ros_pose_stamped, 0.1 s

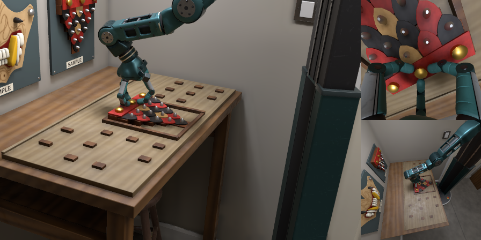R 472 -112 46, 0 0 -100, 100 6 0, 32, tips 0 -24 136, 21 12 137, -21 12 136. Base. Camera 336 1295 601, -2 -92 -39, -100 -1 7
pose: {position: {x: 0.4717, y: -0.1116, z: 0.0458}, orientation: {x: 0.685, y: 0.728, z: 0.001, w: 0.001}}
gripper: {position: 0.0322}
thumb: {thumb_x: 0.0000, thumb_y: -0.0244, thumb_z: 0.1365}
index: {index_x: 0.0211, index_y: 0.0122, index_z: 0.1367}
middle: {middle_x: -0.0212, middle_y: 0.0123, middle_z: 0.1360}
base: {forward: 0.0000, left: 0.0000, turn_left: 0.000}

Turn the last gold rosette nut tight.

pose: {position: {x: 0.4718, y: -0.1108, z: 0.0458}, orientation: {x: 0.493, y: 0.870, z: 0.001, w: 0.001}}
gripper: {position: 0.0324}
thumb: {thumb_x: 0.0000, thumb_y: -0.0243, thumb_z: 0.1365}
index: {index_x: 0.0212, index_y: 0.0118, index_z: 0.1363}
middle: {middle_x: -0.0207, middle_y: 0.0122, middle_z: 0.1359}
